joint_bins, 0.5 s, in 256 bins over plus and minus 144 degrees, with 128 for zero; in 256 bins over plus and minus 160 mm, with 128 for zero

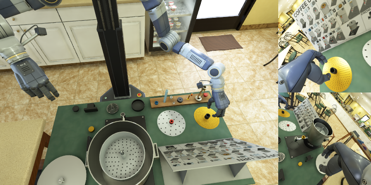R joints 63 82 -81 108 79 -64 9, 482 -186 379, 0 0 -100, 81 58 0, 28, tips 15 25 124, 23 69 126, 6 68 126, -10 40 66, -21 39 60. L joints 67 31 -34 56 35 -50 -31, 477 546 84, 0 0 -100, -96 -27 0, 38, tips 15 -21 124, 24 -73 125, 6 -74 125, -10 -40 66, -22 -39 60. Torso joints 693. Base. Camera 830 113 807, -59 4 -81, 10 100 -2

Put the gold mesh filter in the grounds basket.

128 128 128 128 128 128 128 77 128 128 128 128 128 128 128 128 128 128 128 128 128 128 128 128 128 128 128 128 128 128 100 128 128 128 128 128 128 128 128 128 128 128 128 128 128 128 119 128 128 128
